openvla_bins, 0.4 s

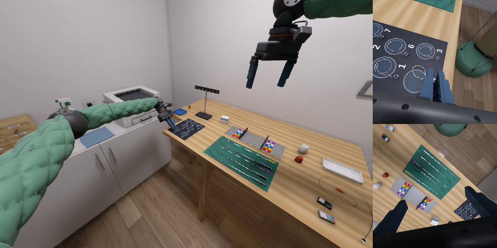R 271 -138 425, 0 84 54, -99 8 -13, 110. L -90 20 874, 57 82 -4, -64 41 -65, 8. Camera 528, 0 -84 -54

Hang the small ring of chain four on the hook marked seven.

128 128 127 128 128 128 255 136 71 94 129 81 107 17
